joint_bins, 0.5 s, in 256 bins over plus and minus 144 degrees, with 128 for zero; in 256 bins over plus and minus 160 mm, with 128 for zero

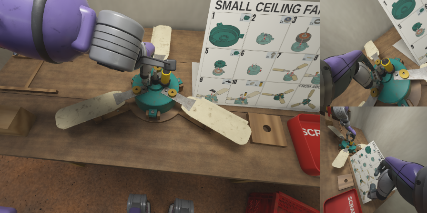R joints 96 104 -44 106 123 -80 -33, 364 -415 323, 0 -1 -100, 74 67 0, 16, tips 17 25 106, 17 69 108, 6 44 74, -10 40 66. L joints 128 38 -114 132 46 -77 103, 450 72 116, 1 0 -100, -100 3 -1, 17, tips 15 -24 125, 15 -68 125, 7 -45 63, -10 -43 56. Torso joints 407. Base. Head 6 61. Camera 159 6 468, 48 5 -88, 10 -100 0

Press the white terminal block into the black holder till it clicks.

128 128 128 128 128 128 128 43 128 128 128 128 128 128 128 128 128 128 128 128 128 128 128 128 128 128 128 9 128 137 130 126 119 130 128 128 128 128 128 128 128 128 128 128 128 128
